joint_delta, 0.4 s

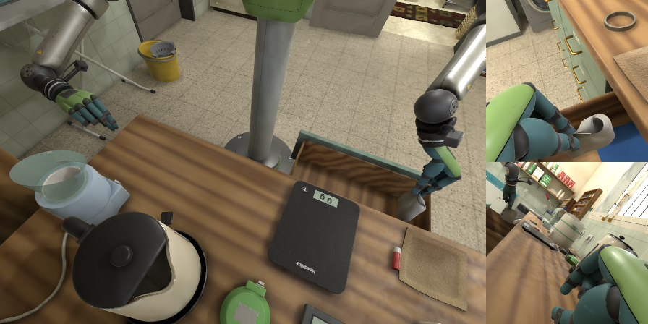R joints 69 41 -99 33 -1 82 66, 628 -303 921, 13 63 -77, 16 75 64, 7, tips 15 31 125, 16 63 125, 6 44 74, -10 40 66, -21 39 60. L joints 46 77 -69 99 36 -67 133, 511 537 873, 37 -12 -92, -8 -99 10, 0, tips 14 -41 126, 16 -56 127, 6 -45 63, -10 -43 56, -22 -41 51. Camera 912 172 1388, -53 -16 -83, -33 94 2

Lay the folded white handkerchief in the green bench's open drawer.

Rt500500500i499501500m500500500r500500499l499500500 L454454493383496577522500t502482494i503517494m500501501r500500500l500500500
